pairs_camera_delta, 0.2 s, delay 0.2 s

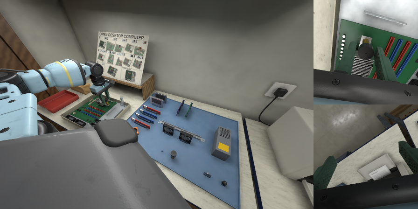R 402 232 -101, 0 75 66, -66 -50 56, 110. L -337 -33 694, -1 75 66, -39 60 -70, 33. Base. Head 49 41. Camera 508, 0 -75 -66

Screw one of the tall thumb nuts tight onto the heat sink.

R: position x=+0 y=+0 z=+0 | L: position x=+0 y=+0 z=+0 rotation rx=+0.1 ry=-3.8 rz=-3.4 | base forward=+0 left=+0 turn_left=+0.0 | head pan=-0.1 tilt=+0.0
